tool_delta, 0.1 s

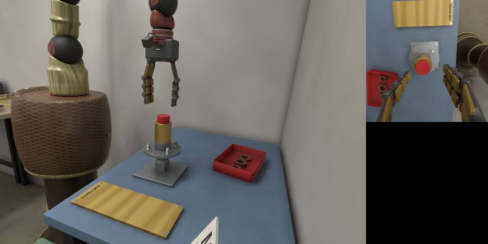R -64 119 654, 0 100 0, -94 0 35, 76. Base. Camera 378, 2 28 96, 100 -6 0

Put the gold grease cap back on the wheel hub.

R493535467499500500536 B500500500
